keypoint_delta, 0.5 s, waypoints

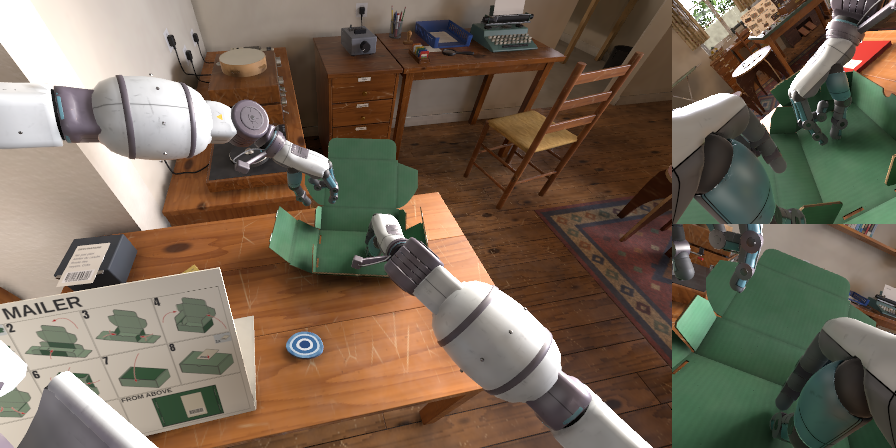R 91 634 487, -20 93 30, 11 -29 95, 0, tips 21 46 152, 24 72 155, 8 54 93. L -44 537 564, 18 98 1, -98 18 4, 27, tips 21 -25 153, 22 -91 155, 8 -54 93. Base. Head 29 49. Camera 1439, 0 75 66, 100 0 0

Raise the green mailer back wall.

R500515499497508475503495519t496473504i500499499m500500501 L497545503515498499487502499t500491500i501512500m500500500 B500500500 E499499
